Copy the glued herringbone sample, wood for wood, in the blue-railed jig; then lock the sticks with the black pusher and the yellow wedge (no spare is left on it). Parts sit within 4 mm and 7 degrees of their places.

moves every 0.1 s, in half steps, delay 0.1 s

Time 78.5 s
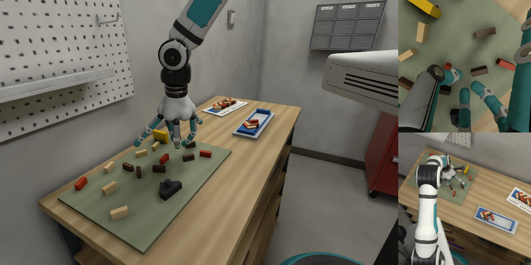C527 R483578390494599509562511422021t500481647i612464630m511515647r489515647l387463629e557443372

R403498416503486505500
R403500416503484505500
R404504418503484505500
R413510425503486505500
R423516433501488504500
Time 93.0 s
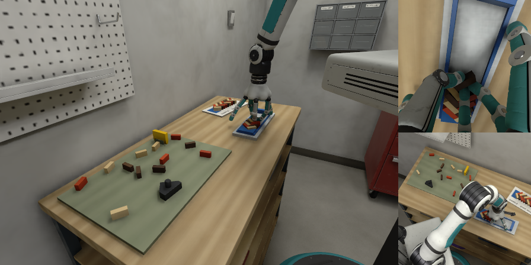C527 R560589456500600500529500404010t500487647i593470643m508511646r492510647l406469643e589437416

Rm501496498r500494497
hold
Rt500506497m500497499r500495498
R501500498t500502499m500499500r500498500
Rt500499500m500500501r500500501
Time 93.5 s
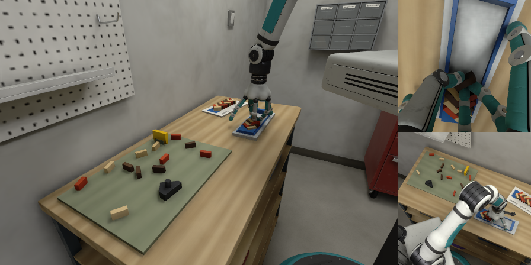C527 R560589456500600500529500404011t500487647i593470643m508511646r492510647l406469643e589437416

R502500499m501500500r500501500
Rt500499500m501501500r499501500
hold
Rt500497500m502503500r497503500
R506496502t500495499i506498496m503504500r495506499l494498496
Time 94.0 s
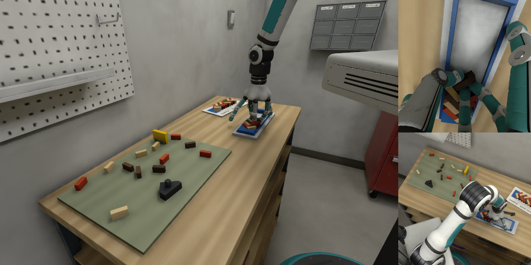C527 R559590456500600500529500404014t500484648i593470643m509512647r492511647l406469643e589438416

R510492503t500496499i512496492m502503500r495506499l488496492
R510480503t500499499i514495490m501501500r496505500l487496491
R505466497500502500500i512496491r497504500l488496491
R482456476500508500500i508497494r500500501l492498493
R455456451500514500500i505498496r502498500
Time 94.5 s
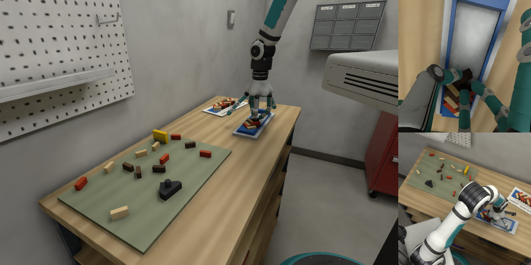C527 R560585456500600500528500404024t500481647i608465633m512515647r487518646l391464633e591435415

R431466425500522500500i503499498l497499497
R417480409500528500500
R410490405500530500500
R410496403500530500500
R410498403498530501500
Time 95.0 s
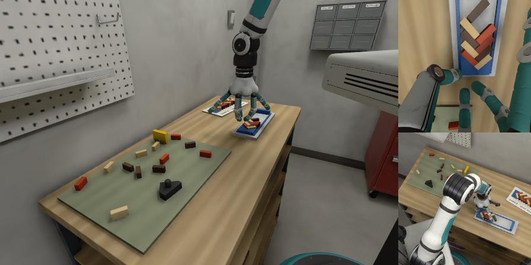C527 R539578435500600501505501400022t500481647i612463630m512515647r489515646l387463629e583429401

R408498403498530501500
R410500403499530502500
R410502403499528502500
R417510409498526501500
R424516419499524502500
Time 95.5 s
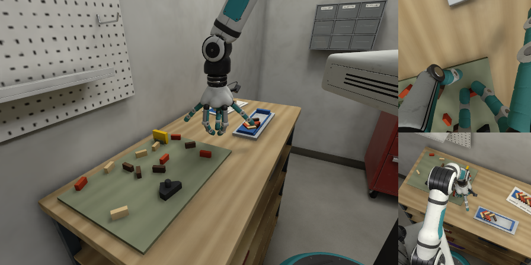C527 R514579408500600500478501403022t500481647i612463629m512515647r489515646l387463629e570433386

R445524442500520500500
R467528462499512502500
R486520484
hold
hold
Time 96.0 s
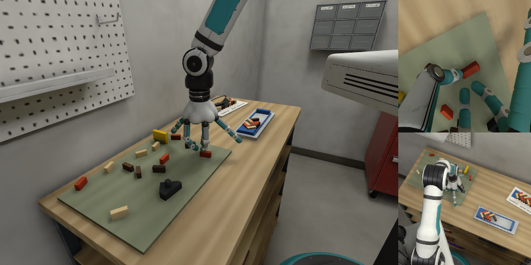C527 R503585397500600501466500406022t500481647i612463629m512515647r489515646l387463629e561440379

hold
R514518495t500502500m499499500r501499500
R523534492t500505500m497496500r502496500
R519530493t500505500m497496500
R509514496t500505500m497496500r503496500
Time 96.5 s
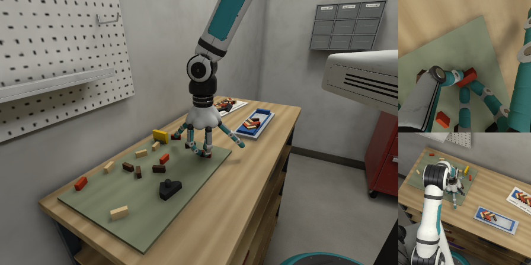C527 R506590396500600500466500406017t500484647i612463629m510513647r490514647l387463629e560442380

Rt500505500m496496500r503496500
Rt500501500m499499500r501500500
Rt500504497i499500501m498497497r501498498l502501502
R502498499t500506496i495502505m498495496r502496497l505502505
R502490499i494502505l506502505
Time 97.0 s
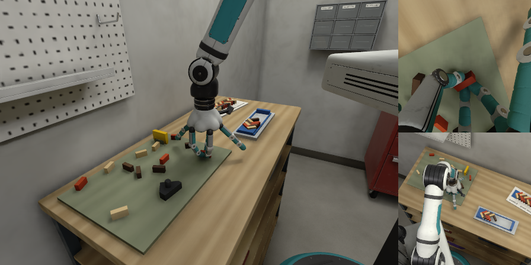C527 R506591396500600500466500406011t500487647i612463630m508511647r492512646l388464630e560442380

R502482499t500506497i493502506m498495498r502495498l506502505
R502470499i494502505l506502505
R503462503500502500500i494502505l506502505
R518452519500508500500i497501502l506502504
R537448541498516499500
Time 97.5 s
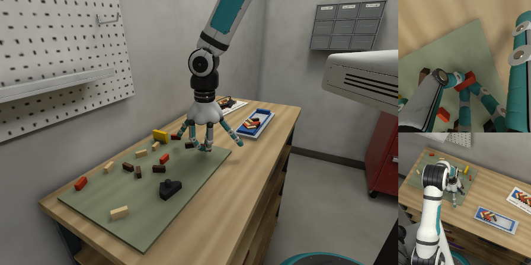C527 R507584397499600500465500406010t500487647i603467638m507511647r492511646l397467638e562439379

R556456567498528499500l504501502
R570472587501536498500l505502503
R578484596501538498500i503499498r501495498l505502503
R580492596500538500500
R580496596502540501500
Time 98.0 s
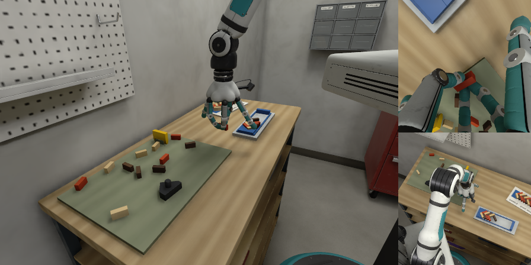C527 R523576418500600499439499421010t500487647i599468641m507511647r492511647l405469642e574430388

R580498594502540499500m499495498
R580498594501538498500
R580498594501538498500
R580502596500540500500
R578504594502540501500
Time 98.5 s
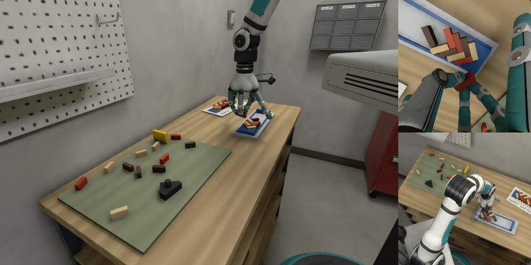C527 R545576444500600499414500448010t500487647i602467639m508511647r492511647l406470643e585429403

R572510586502536499500
R563516575502530499500
R546524554501522498500
R530528533500514500500
R515518514502506501500m500494498l501500500
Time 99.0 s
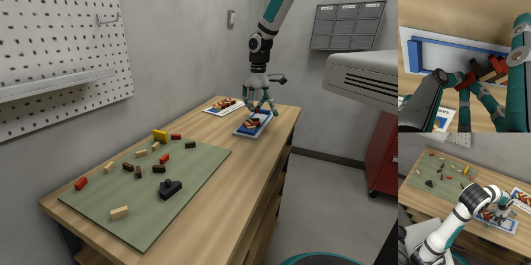C527 R561581464500600499403500474010t500487647i602467639m508511647r492511647l406470643e593434415

hold
hold
hold
hold
R502514499
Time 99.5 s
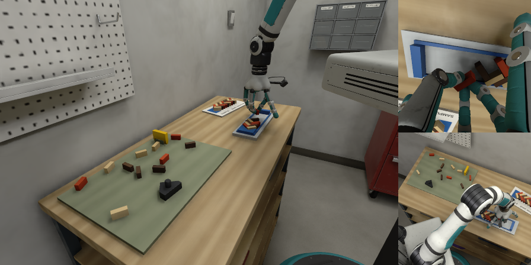C527 R562583465500600500403500475010t500487647i602467639m508510647r492511646l407470643e593436417

R501528498
R499530496
R498520491
R498510483
R498502477
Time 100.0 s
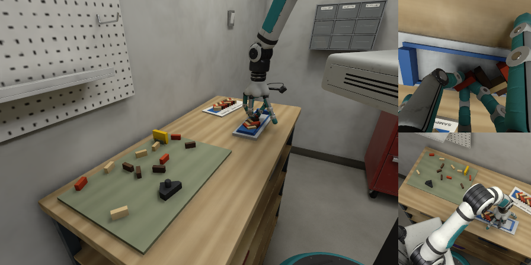C527 R561589464500600500403500475010t500487647i602467639m508510647r492511646l407470643e591439419

R500498477
R502498478m499495497r500495498
R503498482
R502498486
R503498490
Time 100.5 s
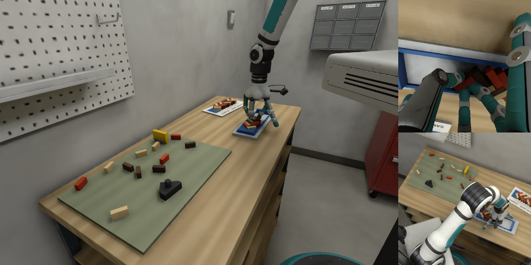C527 R561589459500600500403500475010t500487647i602467639m508510647r492511646l407470643e590438417

hold
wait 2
R502500499t500503498m500497499r500498499
Rt500499500m500499500r500499500
Rm500501500r500501500
Rm501501500r499501500
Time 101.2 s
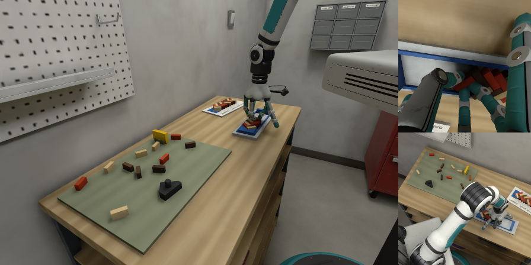C527 R561589458500600500403500475011t500485647i602467639m508510647r492511647l407470643e590438417

R502498501t500500499m501501500r499501500
Rt500499500m501501500r498501500
R503498503t500495500m503504500r497503500
R503494505t500496500
R502478507m502503500
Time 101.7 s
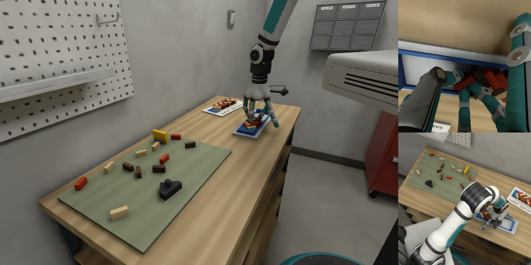C527 R561589459500600500403500475016t500483647i602467639m509512647r490513647l407470643e590438417

R498464501500502500500l499500499
R483456479500508500500i506498495l490497494
R463458453500516500500i508497493l489496493
R443468429500522500500l486495490
R428480412500528500500i507498494l489496492
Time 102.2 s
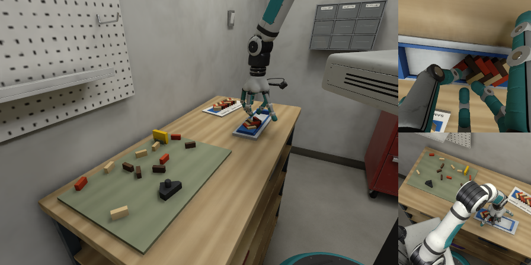C527 R557581455500600500402500482022t500481647i604466637m511515647r489515647l399468638e590432411

R422490404500532500500i507498494l492497494
R422494404500532500500i507498494l496499497
R422496404498530501500i504499496
R423498402498530501500
R423498402499532502500i502499498
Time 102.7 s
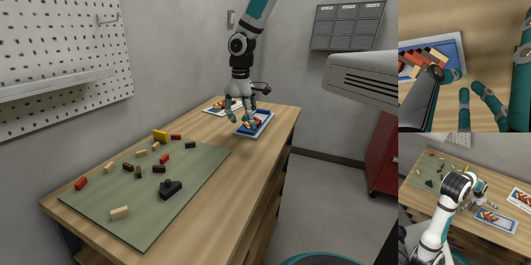C527 R536578430500600500400500510022t500481647i611464630m511515647r489515647l387463629e580429397

R422498404499532502500i502499498
R422498404498532501500i504499496
R422498404498532501500i501500499
R423498402499530502500i501500499
R422500404499530502500
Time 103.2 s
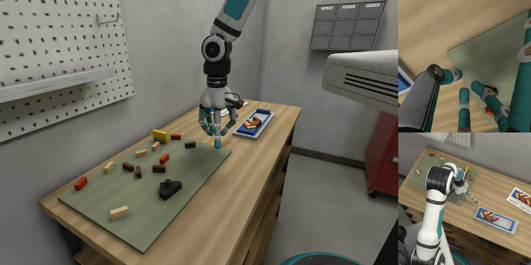C527 R514578404500600500408500539022t500481647i613463629m511515647r489515647l387464630e569432383

R422498404500532500500
R422498404498532499500
R422498404498532501500
R422498404499530502500
R422498404499530502500
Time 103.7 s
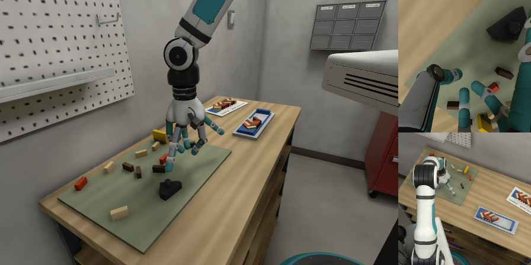C527 R492578378501600500423500564022t500481647i613463629m511515647r489515647l387464630e559439369

R422498404499532502500
R422502404499532502500
R424506407499530502500
R430510415499528502500
R439516426498524501500
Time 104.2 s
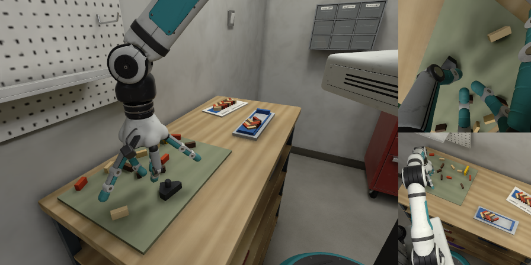C527 R470579352501600501445500584022t500481647i613463629m511515647r489515647l387464630e551453355

R459524445498518501500
R475528468499512502500
R490518485
hold
hold
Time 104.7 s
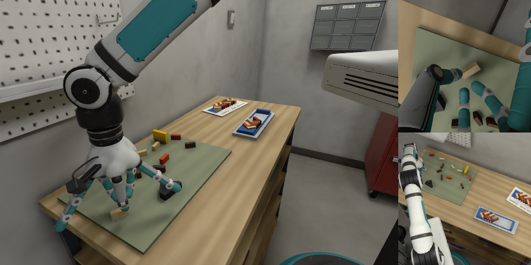C527 R460585339501600500458500591022t500481647i613463629m511515647r489515647l387464630e546468349

hold
hold
hold
R501498502
hold
R501498502
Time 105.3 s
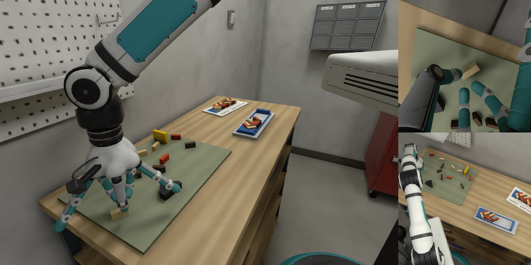C527 R459585339500600500458500591022t500481647i613463629m511515647r489515647l387464630e546468349

hold
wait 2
R495516497t500504500m498497500r503497500
R486534492t500506500m497496500r504496500
R489532493t500506500m497496500
R495514497t500506500m497496500r504495500
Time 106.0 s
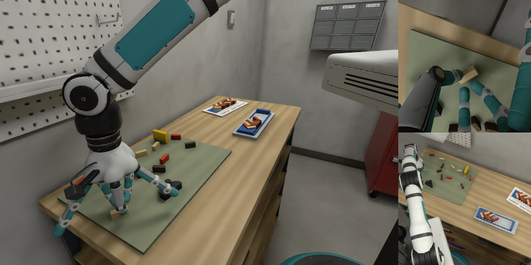C527 R458589338500600500458500591016t500484647i613463629m510513647r490513647l387464630e545473348

Rt500501500m497495500r503495500
Rt500504498i499500501m499497498r501497498
Rt500507495i495502505m497496496r502495496l503501502
Ri494502505r502497496l506502505
R502490501i494502505m498497497r502496497l506502505
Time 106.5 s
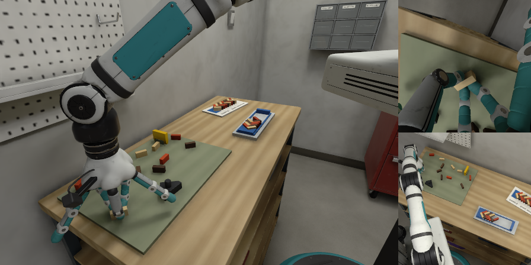C527 R457591338500600500458500591010t500486647i612464630m508511647r493510647l389464631e544476348

R502480501t500506497i494502505m499496498l506502505
R502470501i494502505l506502505
R507462506500498500500i494502505l506502504
R523452523500486500500i496501502l506502504
R542444544500472500500i499500500l505501503
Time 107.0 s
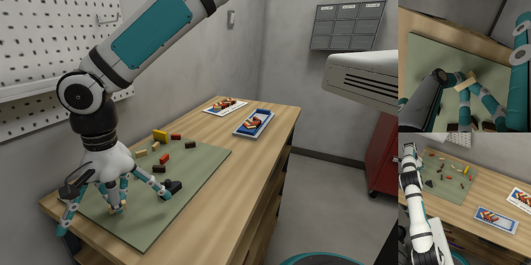C527 R457586338500600500457500590010t500487647i602467638m508511646r493511646l398467638e545471348

R564454571500454500500l505501503
R579472590500440500500
R587486600501434498500
R589492601501432498500l503501501
R589496601501432498500
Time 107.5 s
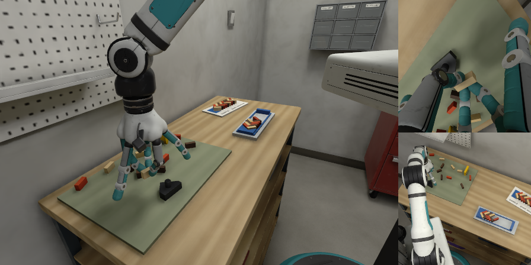C527 R474576358499600500422499563010t500487647i597468642m508511646r493511646l404469642e553448358

R589498599501434498500
R589500599501432498500
R589498599502432501500
R589498599502432501500
R591498599501432498500
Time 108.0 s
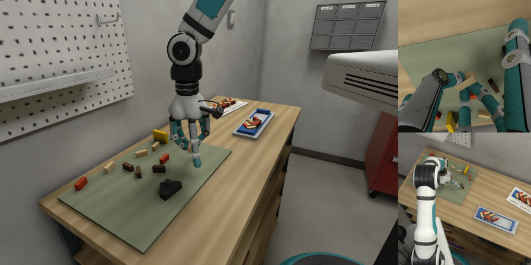C527 R498576385499600500400499505010t500487647i597468642m508511646r493511646l407469643e563435372

R589498599501432498500
R589498599502432501500
R589498599502432501500
R589498599502432499500
R587498598502432499500
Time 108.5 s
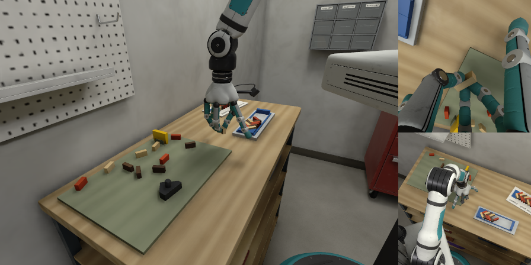C527 R522576412499600499417499444010t500487647i597468642m508511646r493511646l407469643e574429387

R587498598502432499500
R589498599501432498500
R589500599501432498500
R589502599502434501500m500495498r501495497
R588504596502434501500
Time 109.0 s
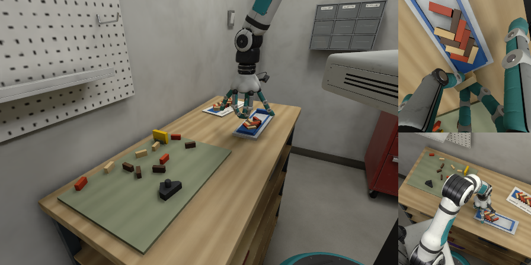C527 R546576439500600499467499406010t500487647i597468642m508511646r493511646l407469643e586427402

R583508591502436499500
R573516582502444499500
R554524560502458501500
R534528536502474501500
R517518515502488499500
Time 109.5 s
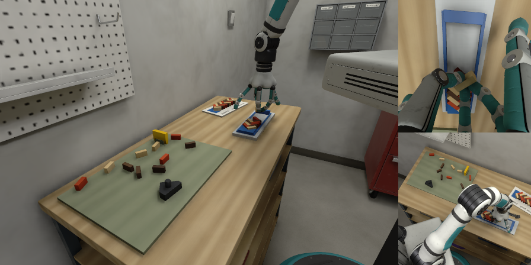C527 R566580462499600499519499402010t500487647i597468642m508511646r493511646l407469643e596432415

hold
R501498498
R501498498500500500500r500495499
hold
hold
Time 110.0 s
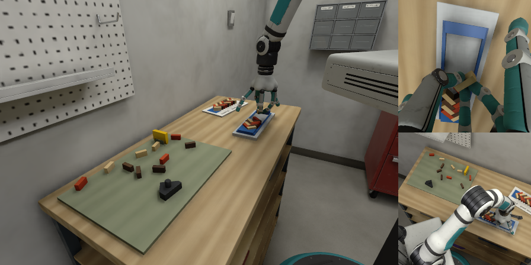C527 R568583464500600500524500403010t500487647i597468642m508511646r493511646l407469643e596434417

hold
hold
hold
R503498497
hold
hold
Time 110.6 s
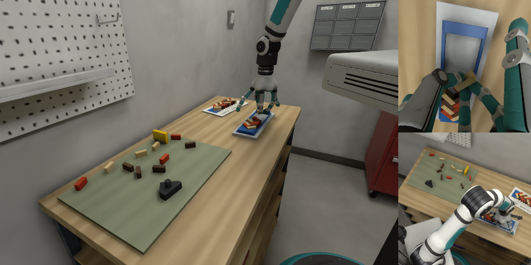C527 R568583464500600500524500403010t500487647i597468642m508511646r493511647l407469643e596434417

R501498498
hold
R501506498m499496499
R501522498
R499530496
R496526493
R492516490
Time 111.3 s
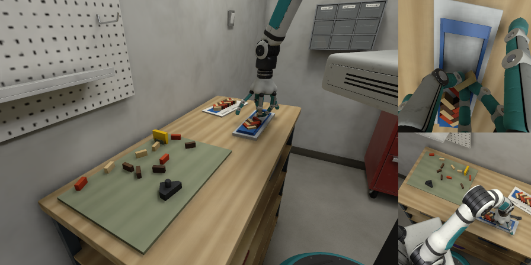C527 R567587464500600500524500403010t500487647i597468642m508511647r493511647l407469643e594437419

R489506487
R485500486
R485498486
R486498490
R488498492
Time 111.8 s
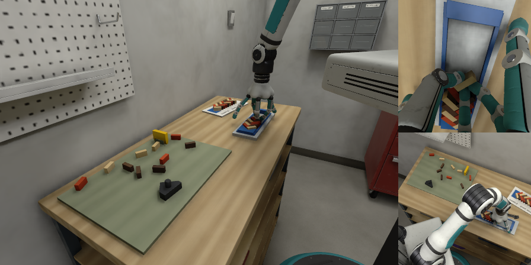C527 R563589461500600500524500403010t500487647i597468642m508511647r493511647l407469643e591438418

R491498494
hold
hold
hold
R502500499t500504498i504499497m499498499r499497499
Rt500501500i501500499m500499500r500499500
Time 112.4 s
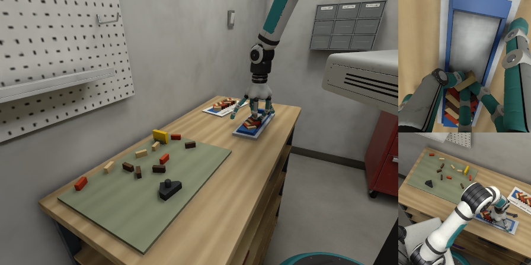C527 R561589460500600500524500403010t500487647i597468642m508511647r493510647l407469643e590438418

Rt500499500i501500500m500501500r500501500
R501500498m501501500r499501500
Rt500500499
R502500499t500499499m501501500r498501500
R506498502t500497500i502499499m502503500r496504501l498499499
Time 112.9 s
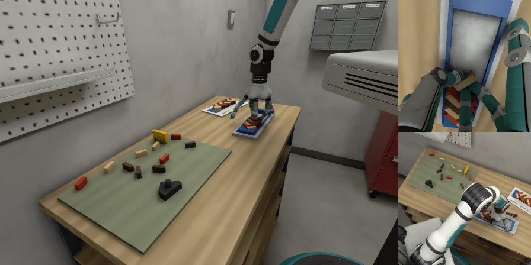C527 R561590460500600500524500403012t500485647i597469642m509512647r494511646l407469643e590438418

R508494502t500495500i507497495m502504500r494506501l491497495
R510480503t500497500i508497494r494506501l488497493
R504464499i511497491r495504501l488496492
R484456483500498500500i508498494r499501500l489497492
R456456465i507498494r501499500l492498494
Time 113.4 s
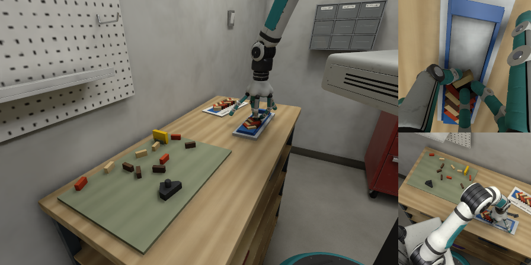C527 R562586460500600500524500403023t500480647i605466636m511515647r488517647l396466636e592436416

R427466449i504499496l495499496
R410478436i503499497l498499498
R401490430
R401494428499498502500i502499498
R401496428
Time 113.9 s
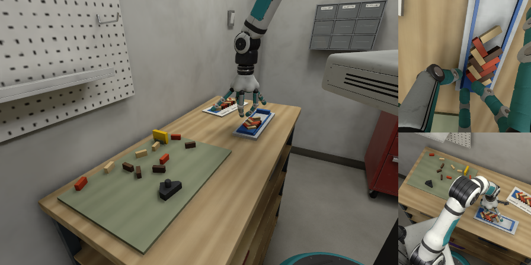C527 R542579446501600500525500403023t500480647i611464630m511516647r489516647l388464630e584432405

R401496430
R401498428
R401500428
R401500428500498500500
R403500430
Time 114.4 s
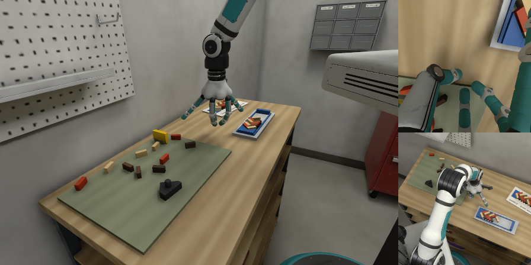C527 R515578427500600500526500403023t500480647i612463629m511516647r489516647l387463629e570437394

R411506437499498502500
R424516444
R448526461
R469530477
R489520489
